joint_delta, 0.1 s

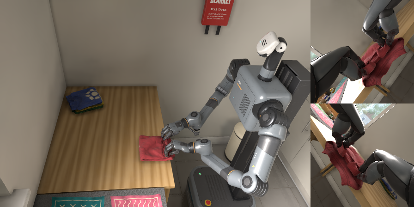R joints -6 31 -47 104 -61 -30 72, 490 -58 32, 60 2 -80, 73 40 55, 1, tips 17 35 124, 24 52 125, 6 53 126, -13 49 121. L joints 24 48 -80 107 -50 -58 96, 491 60 36, 60 2 -80, -76 34 -56, 0, tips 15 -37 123, 24 -51 125, 6 -52 126, -13 -50 121. Torso joints 638. Base. Camera 742 921 1156, -13 -75 -65, -99 11 8

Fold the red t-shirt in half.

R520513480528606458427525t500485500i502520500m500519499r498524500 L507511506522556515471524t502516501i502478500m500479499r498474502
